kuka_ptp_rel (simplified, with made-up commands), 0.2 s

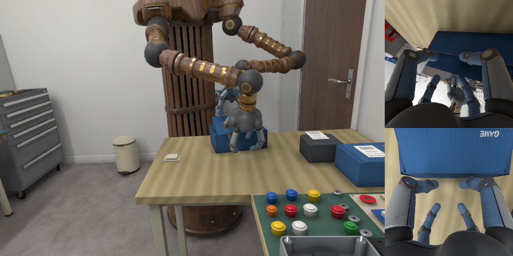R joints 24 74 -97 59 99 -90 8, 727 -139 64, -39 13 -91, 84 46 -29, 76, tips 0 -48 179, 47 0 179, 0 48 179, -48 0 179. L joints 45 61 -111 128 30 -57 22, 542 -90 124, 37 -57 -73, -16 73 -66, 76, tips 0 48 179, 47 0 179, 0 -48 179, -49 0 179. Torso joints 388. Base. Camera 1510 -674 440, -88 36 -31, 40 91 -8

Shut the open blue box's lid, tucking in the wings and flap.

R: GRIP(75.7)
L: PTP_REL {A1 -0.36, A2 0.54, A3 0.29, A4 -0.21, A5 1.96, A6 -0.25, A7 -0.06}
L: GRIP(76.1)
